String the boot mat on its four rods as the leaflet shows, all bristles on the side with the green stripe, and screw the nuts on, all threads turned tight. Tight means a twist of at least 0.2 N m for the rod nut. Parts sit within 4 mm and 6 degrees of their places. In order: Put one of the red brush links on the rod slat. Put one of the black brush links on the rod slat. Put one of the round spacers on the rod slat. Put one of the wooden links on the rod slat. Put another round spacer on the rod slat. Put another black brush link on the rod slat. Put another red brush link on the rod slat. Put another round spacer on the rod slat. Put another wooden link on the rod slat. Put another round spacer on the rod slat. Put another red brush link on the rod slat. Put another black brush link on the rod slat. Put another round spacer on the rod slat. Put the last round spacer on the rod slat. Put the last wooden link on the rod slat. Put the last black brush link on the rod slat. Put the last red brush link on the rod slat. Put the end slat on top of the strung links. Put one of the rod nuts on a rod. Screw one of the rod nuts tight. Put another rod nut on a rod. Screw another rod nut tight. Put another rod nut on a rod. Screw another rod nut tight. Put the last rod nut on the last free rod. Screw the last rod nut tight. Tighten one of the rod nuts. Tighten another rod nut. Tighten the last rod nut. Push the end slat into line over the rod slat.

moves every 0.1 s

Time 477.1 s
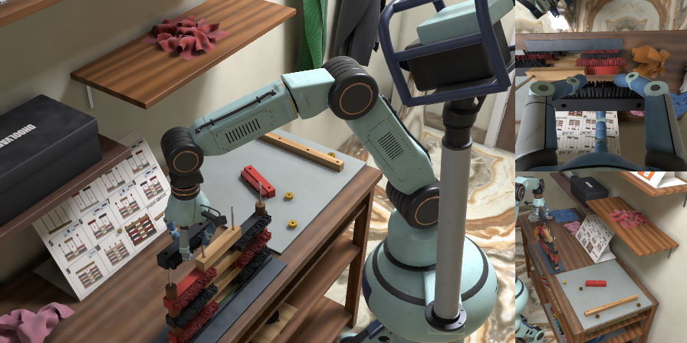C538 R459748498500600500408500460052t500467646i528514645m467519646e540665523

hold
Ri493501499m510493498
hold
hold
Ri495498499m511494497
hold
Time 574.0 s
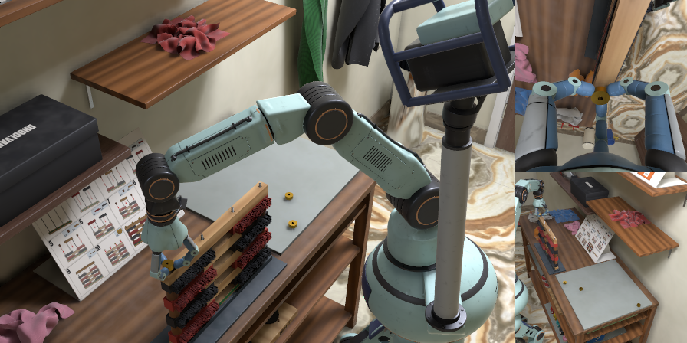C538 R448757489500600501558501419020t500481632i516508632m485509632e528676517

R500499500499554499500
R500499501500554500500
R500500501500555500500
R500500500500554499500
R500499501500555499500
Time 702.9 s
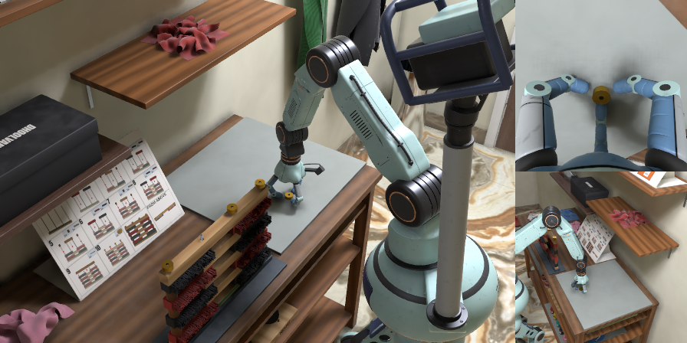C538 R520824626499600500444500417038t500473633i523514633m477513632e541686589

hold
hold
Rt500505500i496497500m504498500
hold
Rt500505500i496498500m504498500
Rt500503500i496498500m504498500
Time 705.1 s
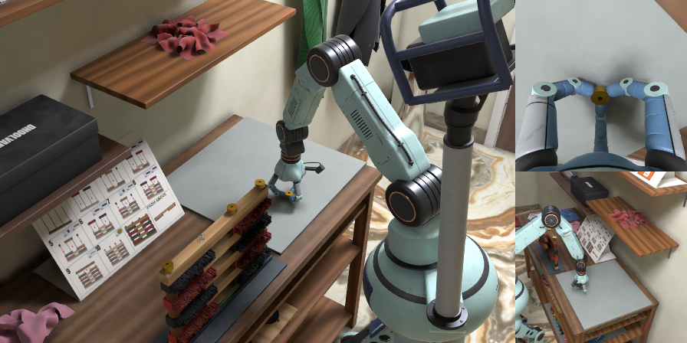C538 R520822626499600500443500417020t500481632i515509632m484508632e542684588

R494467491501493500500
R488459482500488500500
R482456473499482499500
R477457468500477499500
R474461465500476500500
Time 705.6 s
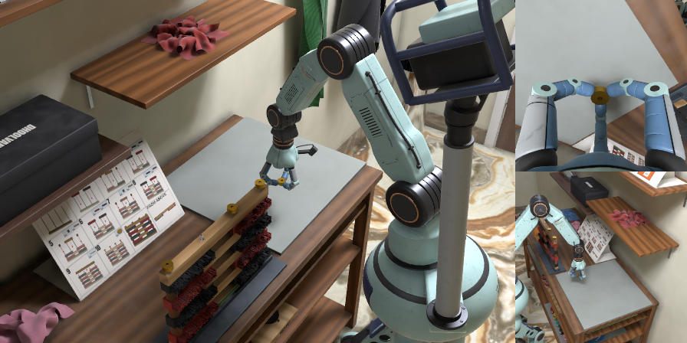C538 R514803617500600501464501407020t500481632i515509632m484508632e546670572

R472463463499476500500i494496496
R470464462499475500500
R469466462499476500500
R468467460499475500500
R469469460499476500500
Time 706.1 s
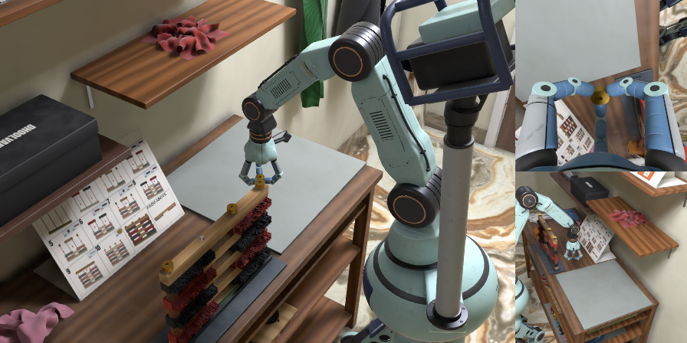C538 R496781594500600501515501401020t500481632i515508632m484508632e550662555

R469468459499476500500
R470469459499476501500
R470469458499475501500
R472470458500476500500
R474471457500476500500
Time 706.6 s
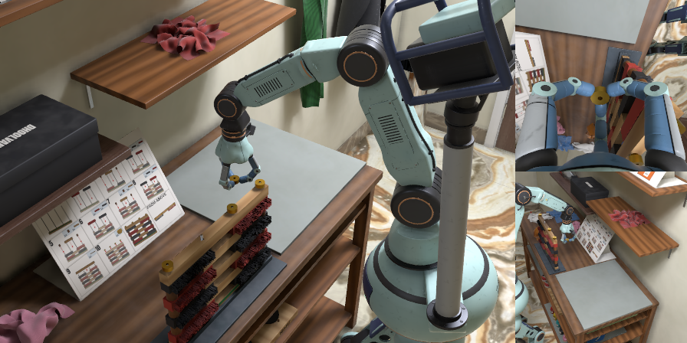C538 R481766573500600500554500416020t500481632i515508632m484508632e552659545

R475471454499475500500
R477473453499476500500
R479475450499476500500
R482478448499476500500
R485482445499476500500
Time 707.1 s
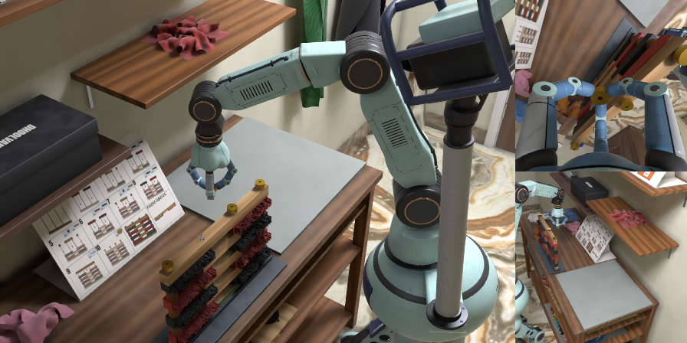C538 R468749544500600500589500454020t500481632i515508632m484508632e550660538

R489487444499476500500
R492492445499476501500
R495498450499479501500
R497501459499483500500
R498502473499489500500
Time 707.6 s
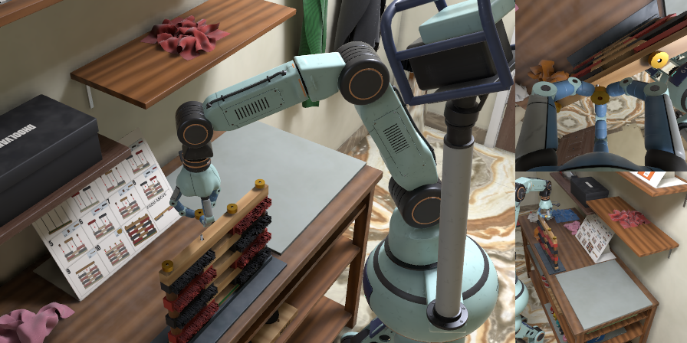C538 R464746515500600500600500494020t500481632i515508632m484508632e547661531

R500502486499494500500
R500501495
hold
hold
hold
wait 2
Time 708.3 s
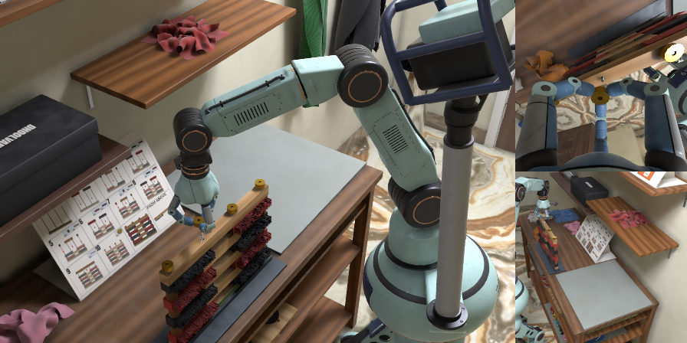C538 R463746512500600499600500499020t500481632i515508632m484508632e546662530

R501504501
R501509501501501500500
R501513501
R502515501
R501511501
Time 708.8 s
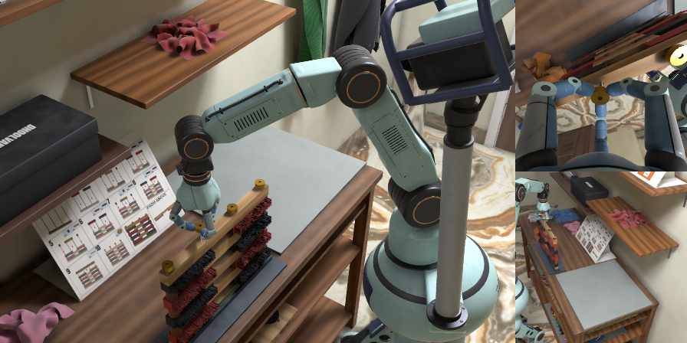C538 R464751512500600500600500498020t500481632i515508632m484508632e545662529

R501507501
R500503500
hold
hold
hold
R500501500
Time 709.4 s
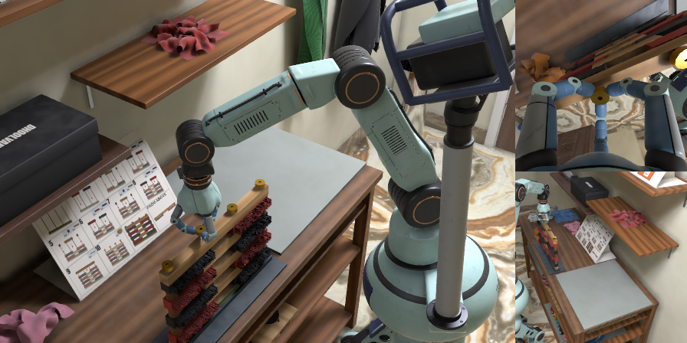C538 R464753512500600500600500498020t500481632i515508632m484508632e545662529

R500502500t500504498i494495495
R500504500
R500504500
R500504500
R500504500
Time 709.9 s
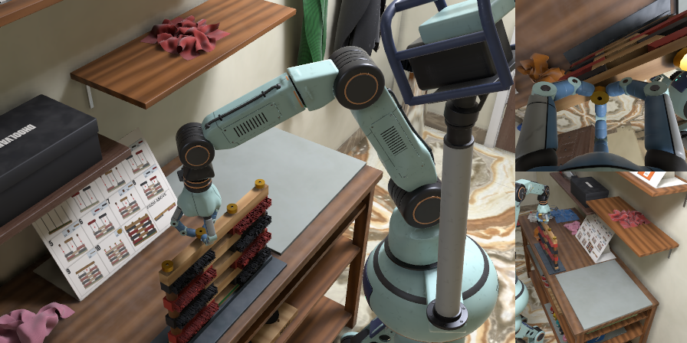C538 R464755512500600500600500498020t500481632i515508631m484508632e544663529

R500504501
R500504501
R500503500
R500500500i494497497
hold
hold
R500500501
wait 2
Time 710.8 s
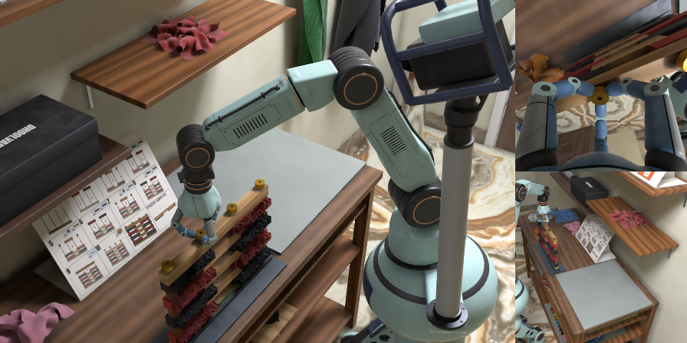C538 R464756512500600500600500498020t500481632i515508632m484508632e544663529

R501500500500525500500
R501500500500550500500
R501500500500558500500
R501500500500559499500
R500500499499559499500
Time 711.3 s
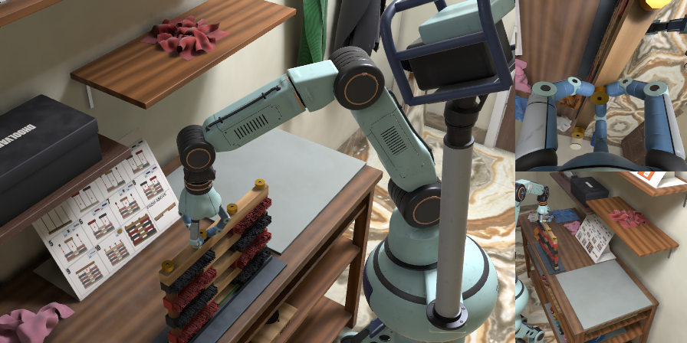C538 R464756512500600501567500426020t500481632i515508632m484509632e544663529

R500500499499559500500m506495496
R500500500500560500500
R500500499500559499500
R500500499500558500500
R500500500500559500500
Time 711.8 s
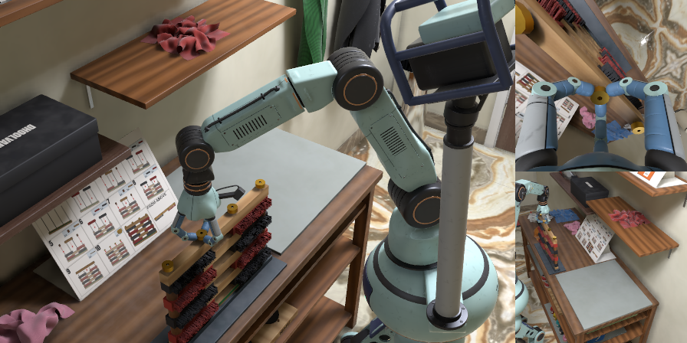C538 R464756512500600501461500408020t500481632i515508632m484508632e544663529

R499500500499558500500
R499501500499559500500
R499500500499558500500
R499500500499559499500
R499501500500560499500
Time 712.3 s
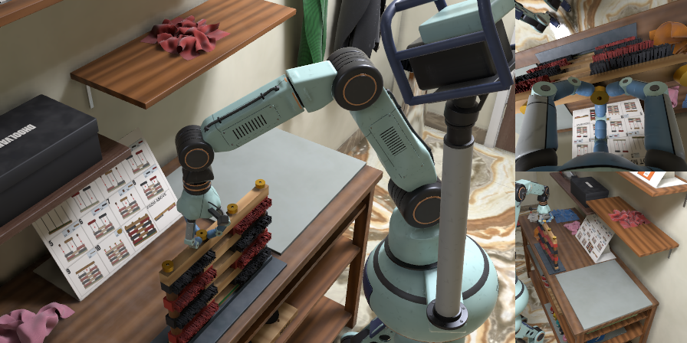C538 R464756512500600500400500494020t500481632i515508632m484508632e544663529

R499500500500559500500
R499500501500559500500
R499500501500558500500
R499500500500559500500
R500500500500559500500
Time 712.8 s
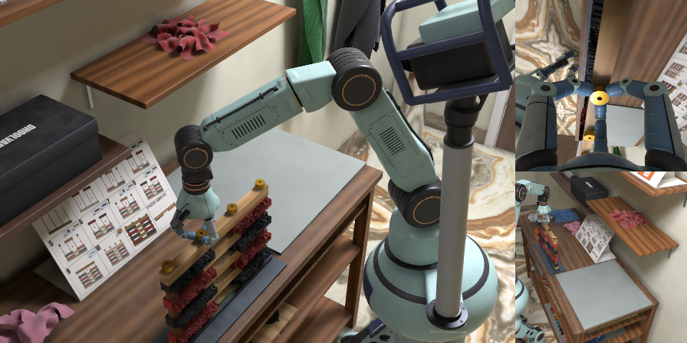C538 R463757512500600500442500581020t500481632i515508632m484508632e543663529

R500500501500559500500
R500501501500559500500
R500501500500558500500
R500500500500558500500t500503498i496498497m505496497
R501500500500559500500t500501499i498499499m502499499
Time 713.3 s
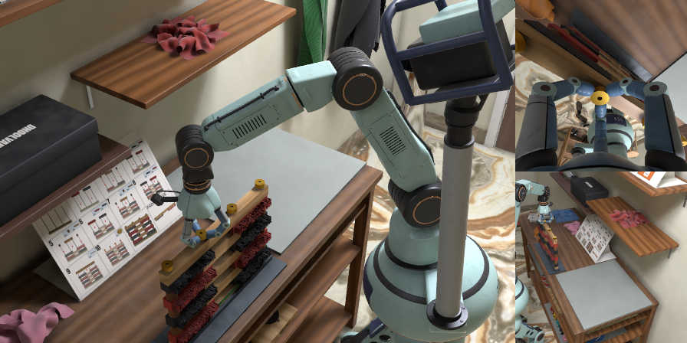C538 R464757513500600500557500582020t500481632i515508632m484508632e544663529

R501501500500555500500t500499500i501500500m499500500
R500501500500534500500t500497500i503502500m497501500
R500500500500508500500t500496500i503502500m496502500
R500500500500479500500
R500500499500456500500t500499500
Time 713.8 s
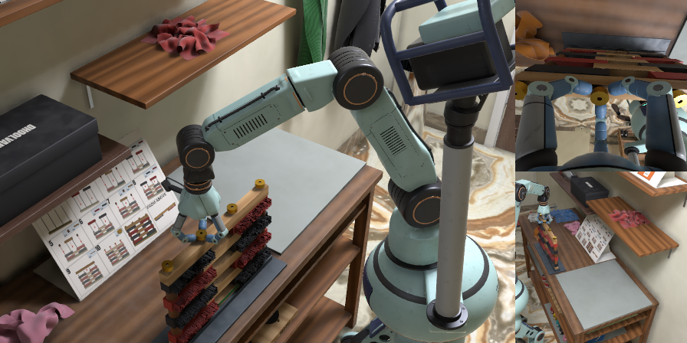C538 R464757513500600500588500547027t500477632i518509632m481510632e544663529

R500500499500446500500i502502500
R499500499500446500500m499501500
R499500499500446500500
R500500499500446501500m499501501
R500500500500446501500
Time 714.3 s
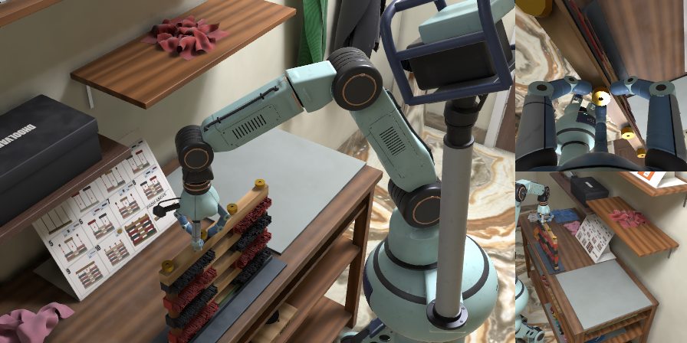C538 R464757512500600500496500600030t500477632i520511632m479512632e544663529

R500500500500445500500
R500500500500446500500
R500500500500446500500
R500500500500445501500
R500501500500445501500
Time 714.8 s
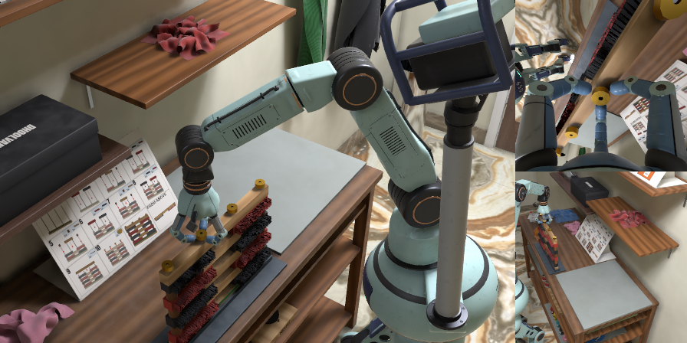C538 R464757512500600500417500556031t500477632i520511632m479512633e544663529

R500500500501445500500
R500500500501445500500
R500500500500445500500
R500500500500445500500
R500500500500446501500
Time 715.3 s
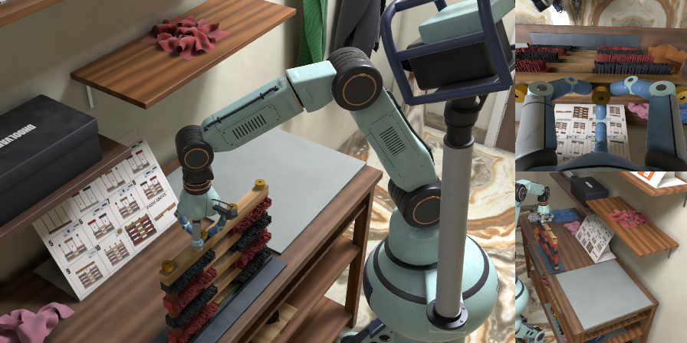C538 R464757512500600500410500456031t500477632i520511632m479512633e544663529

R500500500500446501500
R500500500501445500500
R500500500501446500500
R500500500500446500500
R500500500500446500500
